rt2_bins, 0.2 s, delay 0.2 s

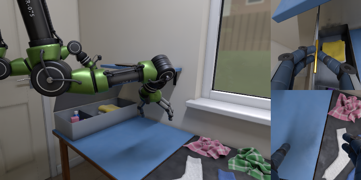R 491 -379 202, 44 0 -90, 28 -95 14, 109, tips 0 -64 145, 12 63 147, -12 63 146. L 561 102 316, 74 31 -60, -2 -88 -48, 1, tips 0 10 145, 12 -8 146, -12 -9 147. Base. Camera -89 -759 467, 74 64 -22, 66 -76 1

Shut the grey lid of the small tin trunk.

0 128 128 128 128 128 128 33 128 128 128 128 128 128 128 128 128 128 115 115 143 128 127 255 128 128 128 128 128 128 128 128 128 128 128 128
